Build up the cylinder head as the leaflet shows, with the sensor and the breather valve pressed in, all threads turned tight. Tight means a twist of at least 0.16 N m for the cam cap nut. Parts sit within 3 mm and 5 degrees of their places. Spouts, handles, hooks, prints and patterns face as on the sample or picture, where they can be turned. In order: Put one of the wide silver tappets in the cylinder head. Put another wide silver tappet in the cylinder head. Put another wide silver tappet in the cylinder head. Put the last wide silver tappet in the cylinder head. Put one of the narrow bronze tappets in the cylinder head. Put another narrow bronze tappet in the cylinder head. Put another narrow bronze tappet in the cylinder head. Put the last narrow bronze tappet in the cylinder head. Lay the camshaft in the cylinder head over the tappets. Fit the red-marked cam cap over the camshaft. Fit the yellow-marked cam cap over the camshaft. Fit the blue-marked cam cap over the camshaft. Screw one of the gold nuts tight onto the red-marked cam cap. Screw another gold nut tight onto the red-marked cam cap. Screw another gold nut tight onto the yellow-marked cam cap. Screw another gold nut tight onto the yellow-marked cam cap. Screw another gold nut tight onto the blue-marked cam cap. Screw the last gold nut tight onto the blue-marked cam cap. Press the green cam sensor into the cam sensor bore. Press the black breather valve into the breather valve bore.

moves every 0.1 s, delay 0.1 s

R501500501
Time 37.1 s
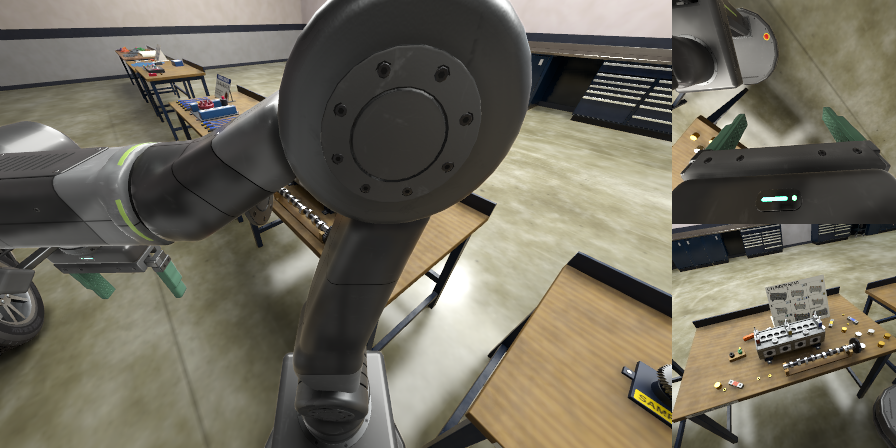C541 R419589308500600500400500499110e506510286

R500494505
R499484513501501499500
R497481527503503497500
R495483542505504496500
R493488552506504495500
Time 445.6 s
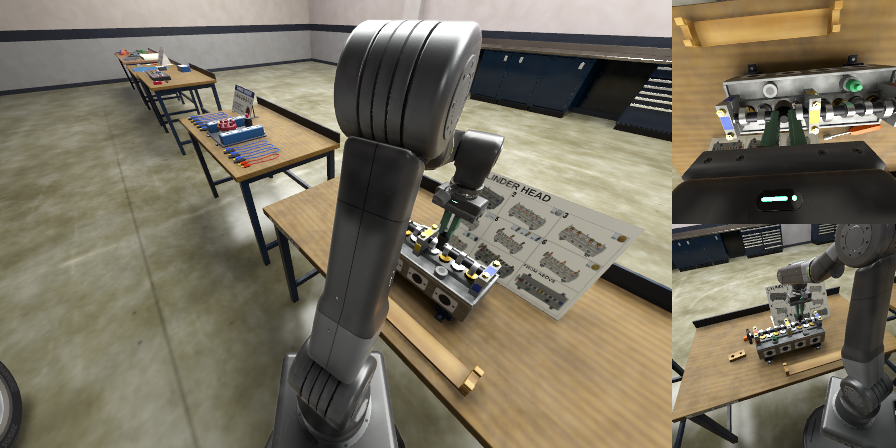C541 R576617365500600501437499578012e517514312

R505537490
R501527496
R499514499
hold
hold
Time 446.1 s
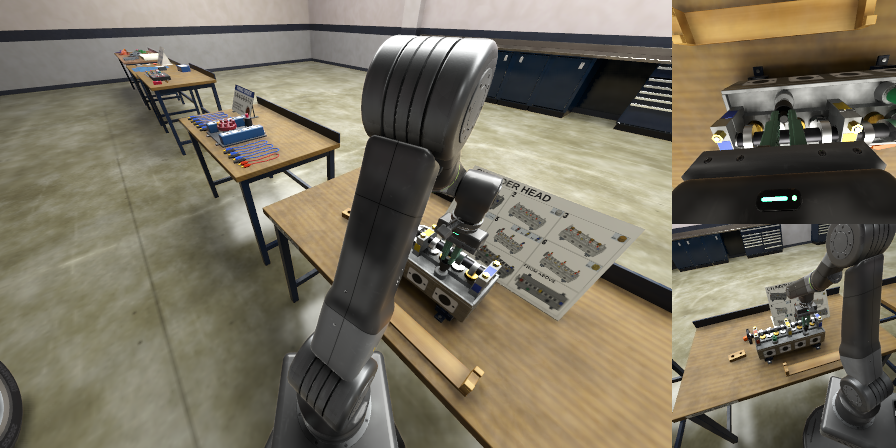C541 R578632361500600500437500578012e521516316

hold
R499499499
hold
hold
R498500500
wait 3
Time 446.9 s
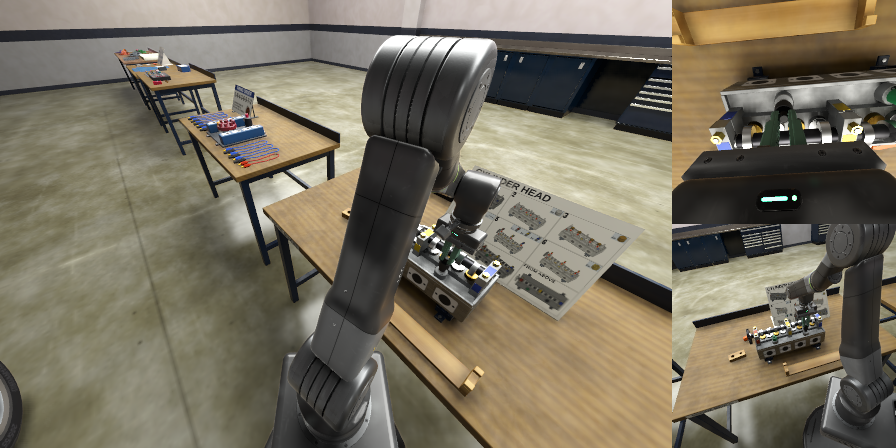C541 R578633361500600500437500578012e521516316

hold
R499500500
R499501500
R499503500
R499504499
R499504499
R499504499
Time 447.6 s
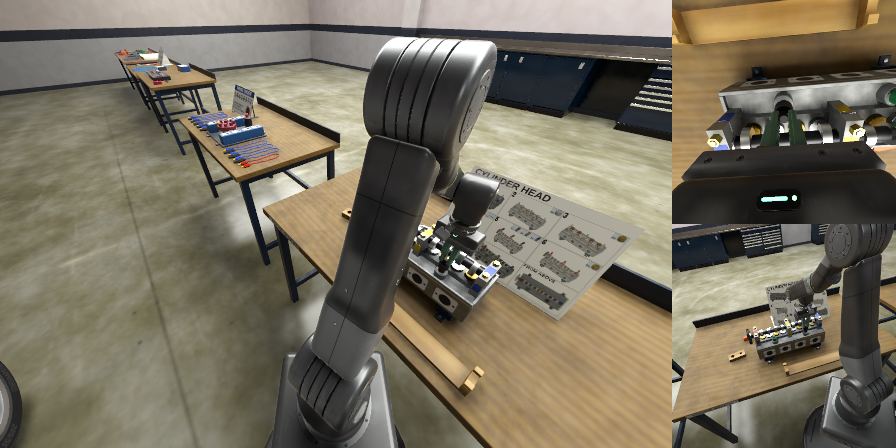C541 R578634362500600500437500578012e522517317

R499504500
R499504500
R499506500
R499507499
R499507500
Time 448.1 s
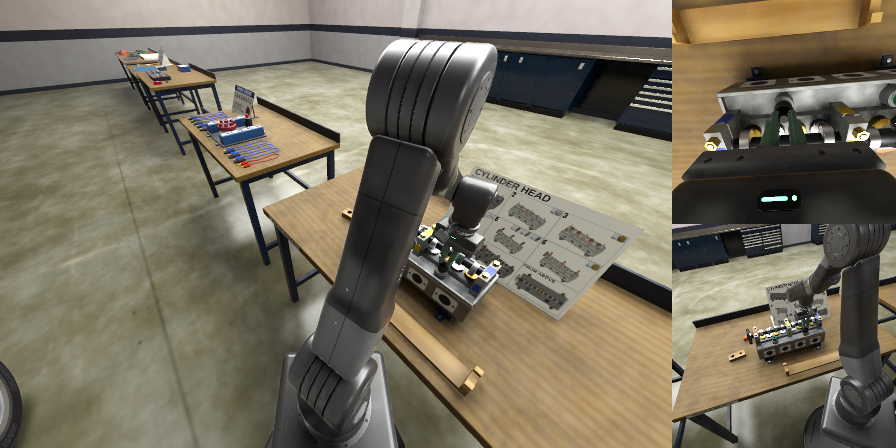C541 R578636362500600500437500578012e523517318

R499507500
R499509500
R499509500
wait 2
R499509500
R499511500
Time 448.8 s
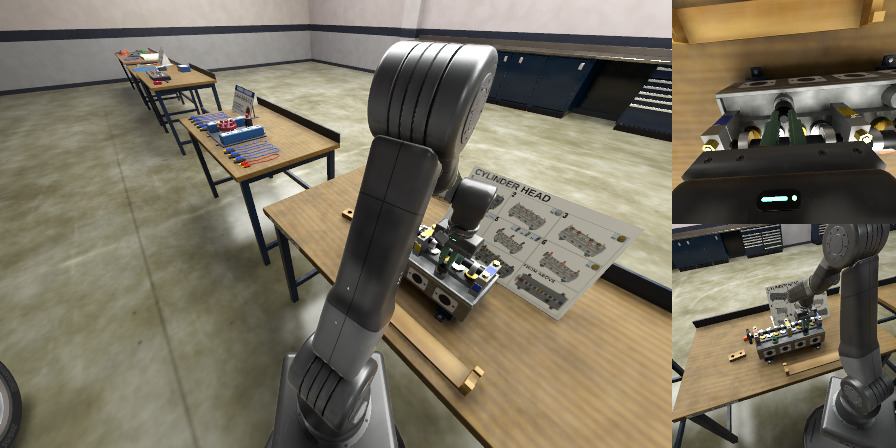C541 R578637362500600500437500578012e523518319

R499514500
R499515500
R499515500
R499517500
R499520500
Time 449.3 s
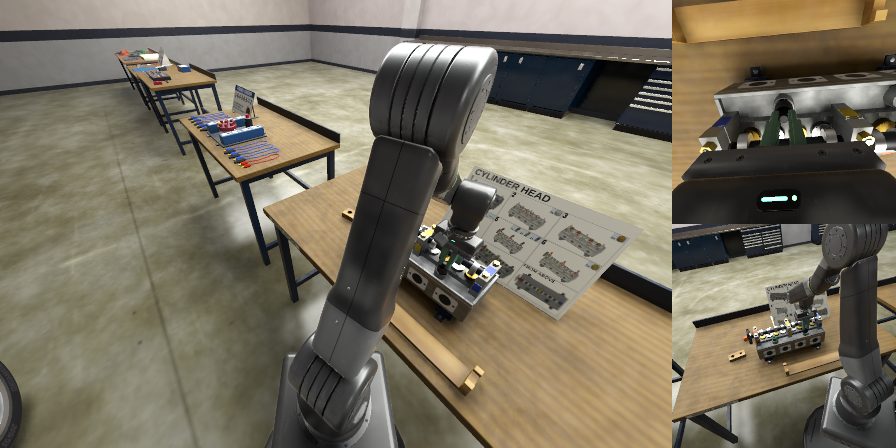C541 R579638362501600501437500578012e524518320

R499521500
R500501501500500500500
hold
hold
hold
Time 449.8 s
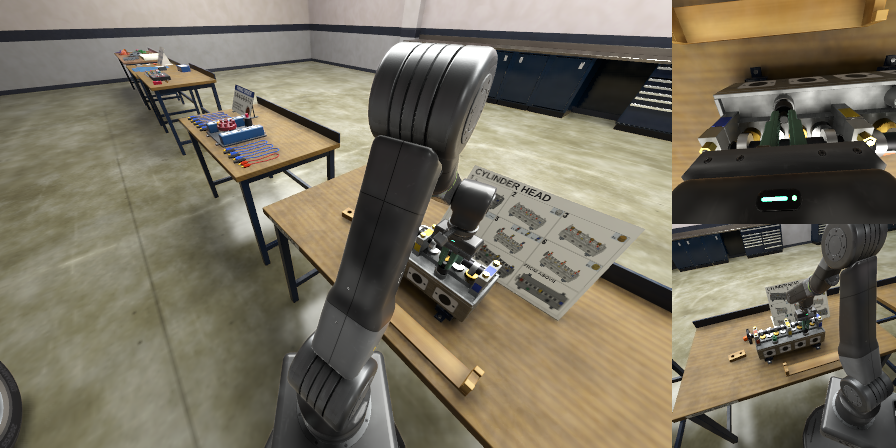C541 R578638362500600500437500578012e524518319

hold
hold
R499500500
R499499500
R499498500
hold
hold
R499499499500500500500
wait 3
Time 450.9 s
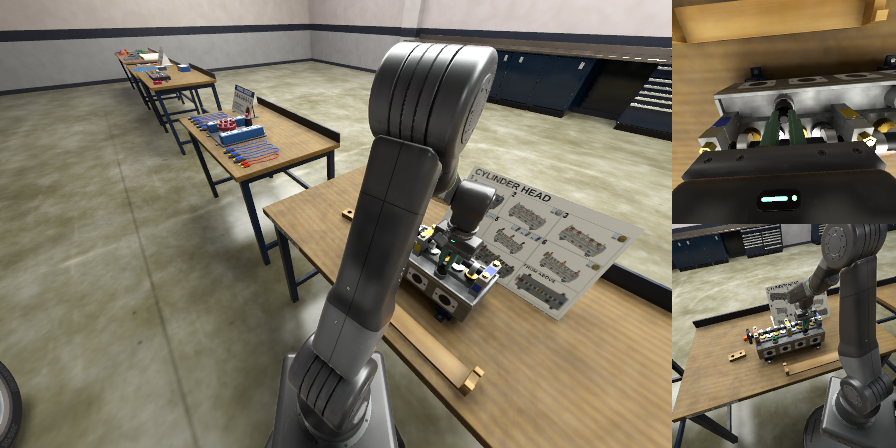C541 R578638361500600500437500578012e523518319

R499499499500500500512
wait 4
R499500500
hold
hold
R499489499
R498478499501500500500
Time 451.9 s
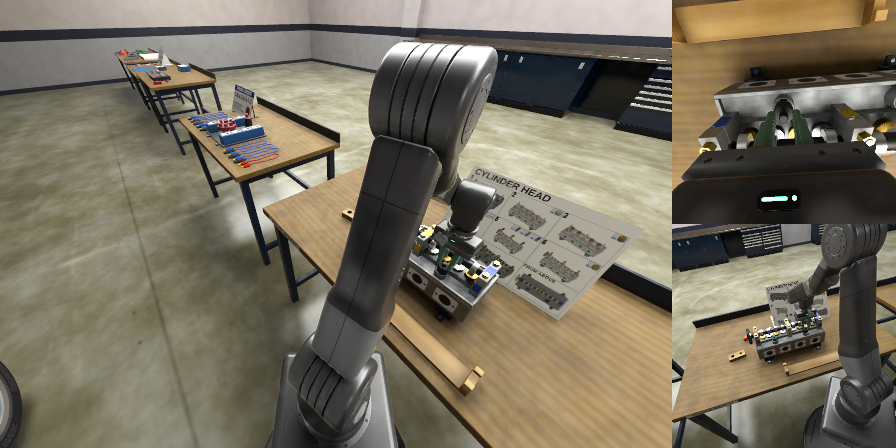C541 R578638361500600500437500578024e523517318

R497468498
R496462497
R491459492
R486459487500500500540
R480462481499500500540
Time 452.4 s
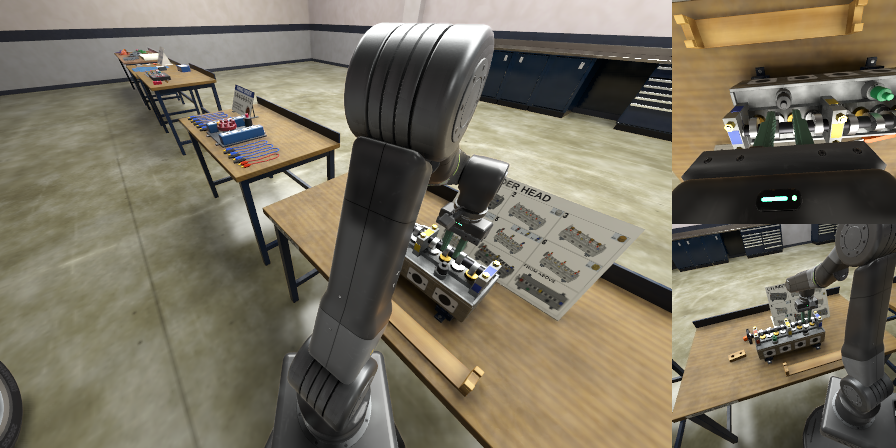C541 R575619359500600501437499578024e512512305

R477466478499500500540
R475470476500500500540
R474474476500500501537
R478482480
R484491486
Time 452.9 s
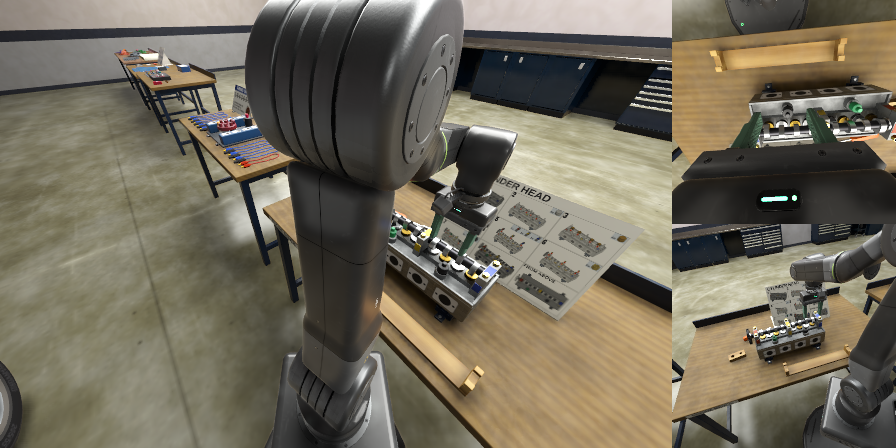C541 R563602347500600501437499578064e498509288

R492498493
hold
R500500500
hold
hold
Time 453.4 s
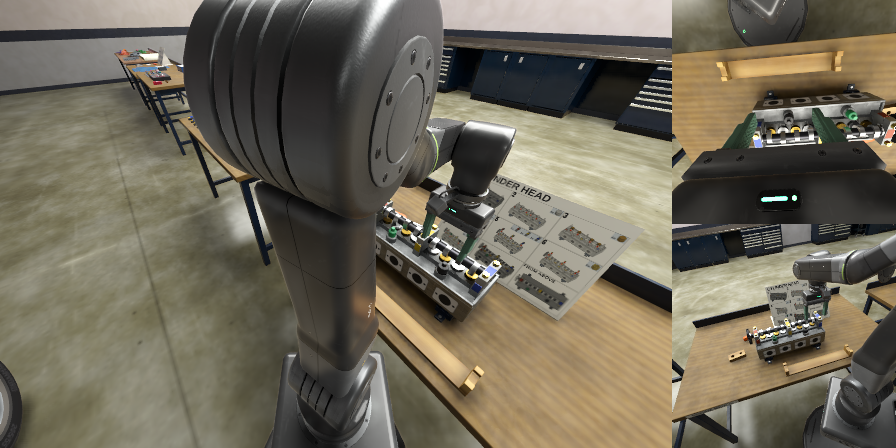C541 R560600345500600501437499578080e497509285

hold
hold
hold
R499500501
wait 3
R500500500
hold
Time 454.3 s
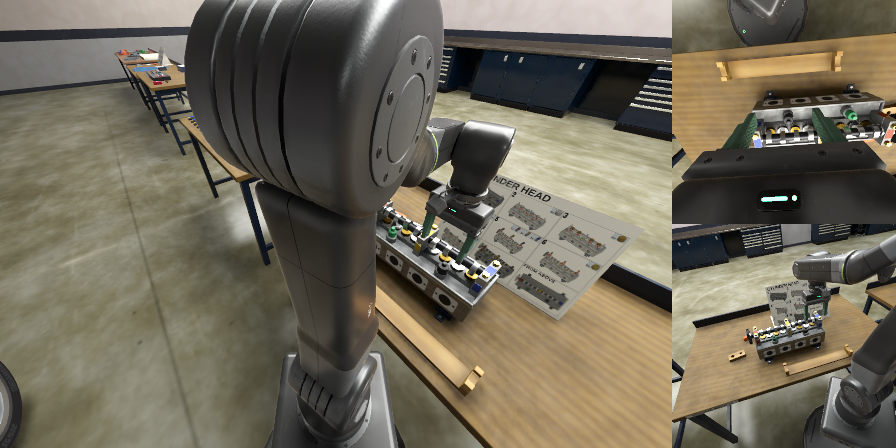C541 R560600345500600500437499578080e497509285

hold
hold
hold
hold
hold
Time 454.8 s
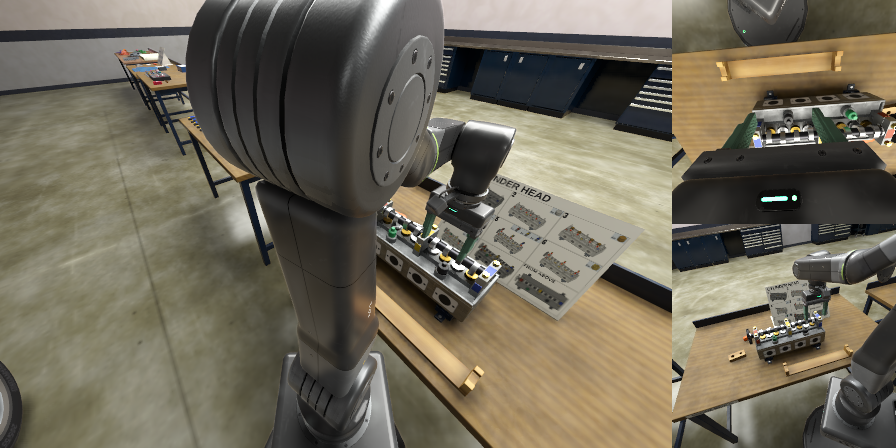C541 R560600345500600501437499578080e497509285

done
